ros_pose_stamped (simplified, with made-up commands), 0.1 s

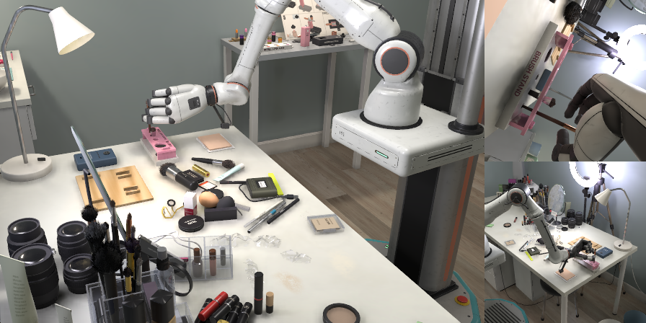R 606 -494 849, 63 -75 -19, 77 64 4, 12, tips 24 43 155, 25 90 157, 9 62 105, -14 58 93, -30 55 84. Base. Camera 1092 983 1423, -44 -78 -44, -87 49 0
pose: {position: {x: 0.6055, y: -0.4938, z: 0.8485}, orientation: {x: 0.338, y: 0.694, z: -0.255, w: 0.582}}
gripper: {position: 0.0120}
thumb: {thumb_x: 0.0240, thumb_y: 0.0426, thumb_z: 0.1547}
index: {index_x: 0.0245, index_y: 0.0903, index_z: 0.1569}
middle: {middle_x: 0.0088, middle_y: 0.0615, middle_z: 0.1053}
ring: {ring_x: -0.0138, ring_y: 0.0575, ring_z: 0.0933}
little: {little_x: -0.0300, little_y: 0.0555, little_z: 0.0844}
base: {forward: 0.0000, left: 0.0000, turn_left: 0.000}

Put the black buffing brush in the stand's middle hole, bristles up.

pose: {position: {x: 0.6028, y: -0.4905, z: 0.8483}, orientation: {x: 0.338, y: 0.694, z: -0.255, w: 0.582}}
gripper: {position: 0.0124}
thumb: {thumb_x: 0.0241, thumb_y: 0.0424, thumb_z: 0.1544}
index: {index_x: 0.0244, index_y: 0.0899, index_z: 0.1568}
middle: {middle_x: 0.0084, middle_y: 0.0617, middle_z: 0.1048}
ring: {ring_x: -0.0139, ring_y: 0.0579, ring_z: 0.0925}
little: {little_x: -0.0297, little_y: 0.0556, little_z: 0.0842}
base: {forward: 0.0002, left: -0.0001, turn_left: 0.000}
